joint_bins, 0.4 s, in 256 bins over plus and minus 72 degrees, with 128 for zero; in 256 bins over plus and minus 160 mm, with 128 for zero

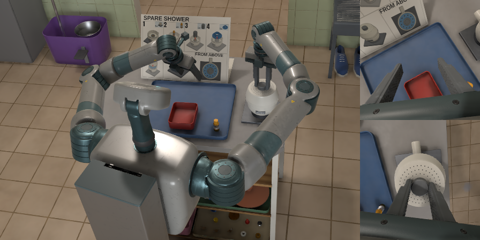R joints 91 19 -82 66 -93 97 -129, 747 -127 162, 0 0 -100, -7 -100 0, 37. L joints 75 34 -58 113 -120 102 57, 674 160 202, 47 -6 -88, -13 -99 0, 78. Torso joints 654. Base. Camera -765 -624 1537, 62 37 -70, 42 -90 -11

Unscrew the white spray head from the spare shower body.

128 128 127 128 129 128 88 3 128 128 128 128 128 128 128 155 128 128 128 128
